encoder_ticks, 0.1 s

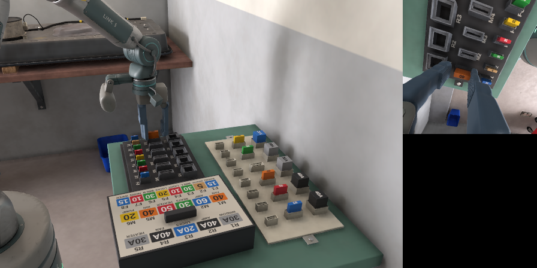R joints -39 18 114 0 49 -61, 394 294 854, -1 -1 -100, -98 -18 1, 39. Torso joints 20. Base. Camera 449 -644 1336, 10 88 -46, 99 -11 0
1604,2249,3340,2046,2609,1353,39,20,0,0,2048

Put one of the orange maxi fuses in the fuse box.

1604,2238,3334,2046,2626,1353,45,20,0,0,2048
